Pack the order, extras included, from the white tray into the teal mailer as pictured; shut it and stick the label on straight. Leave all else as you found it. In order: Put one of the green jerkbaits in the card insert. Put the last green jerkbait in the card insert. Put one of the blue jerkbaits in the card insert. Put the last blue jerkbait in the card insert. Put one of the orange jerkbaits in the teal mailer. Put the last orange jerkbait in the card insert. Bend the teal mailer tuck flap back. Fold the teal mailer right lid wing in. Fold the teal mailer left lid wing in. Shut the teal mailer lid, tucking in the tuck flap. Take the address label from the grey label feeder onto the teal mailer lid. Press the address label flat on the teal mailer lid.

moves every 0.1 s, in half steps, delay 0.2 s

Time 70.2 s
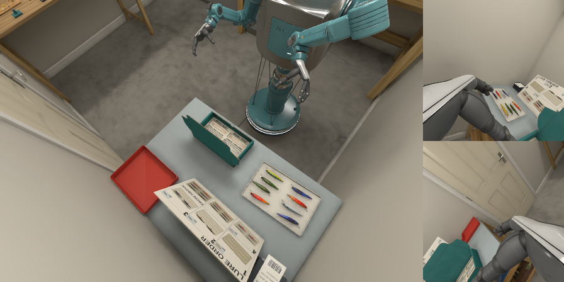C565 R473697474515511402409541491096t515488623i521606624m504606625e540722557 L565685384435549441433500574096t515512623i521394624m504394625e608614393

hold
Lm500502500
Li498500500m500519499
Li496500500m500544485
Li495500500m501556462
Li496500500m502543456
Lm502520467
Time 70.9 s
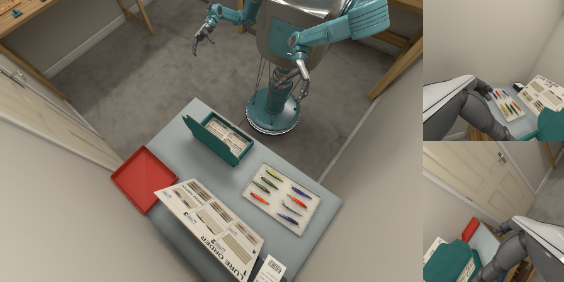C565 R473697474515511402409541491096t515488623i521606624m504606625e540722557 L565685384435549441433500574081t515512623i518394624m504437611e608614393

hold
Lm501502493
Lm500500495
Rm500498500
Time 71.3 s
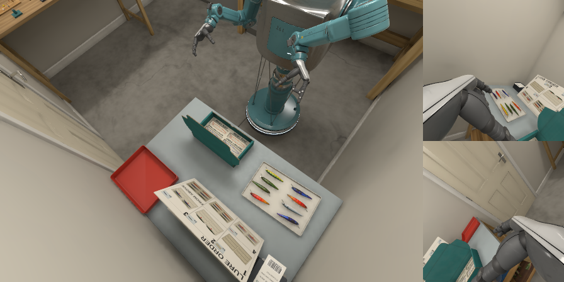C565 R473697474515511402409541491096t515488623i521606624m504606625e540722557 L565685384435549441433500574072t515512623i516395624m506457578e608614393

Ri498500500m500481499
Ri496500500m500456485
Ri495500500m501444462
Ri496500500m502457456
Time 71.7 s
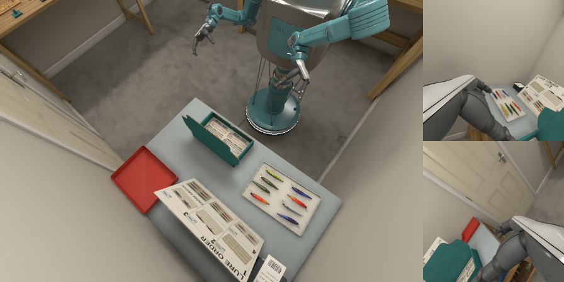C565 R473697474515511402409541491093t515488623i519606624m504586623e540722557 L565685384435549441433500574072t515512623i516395624m506456574e608614393

Rm502480467
hold
Rm501498493
Rm500500495
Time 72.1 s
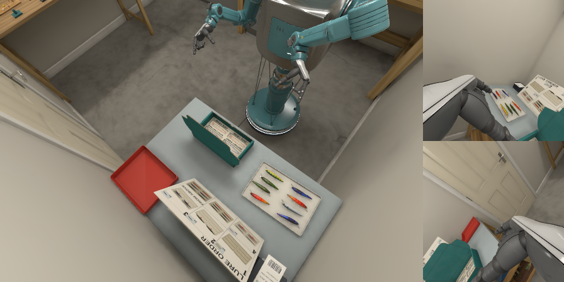C565 R473697474515511402409541491072t515488623i516605624m506544579e540722557 L565685384435549441433500574072t515512623i516395624m506456574e608614393

hold
L496504505505500504500
L491512511510500508500
L485520520516498515500
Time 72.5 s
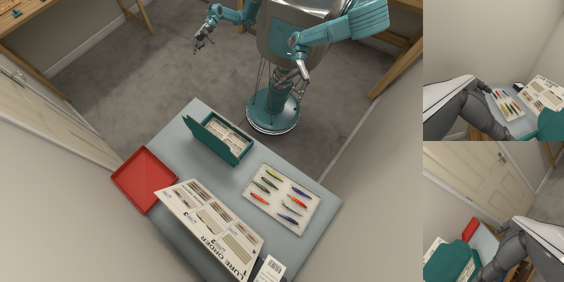C565 R473697474515511402409541491072t515488623i516605624m506544574e540722557 L565685384435549442433498574072t515512623i516395624m506456574e608614393

L478526528522498520500e497532481
L473530534531496525500e500538478
L470534542537494532500e502544475
L467534549543492537500e505552472
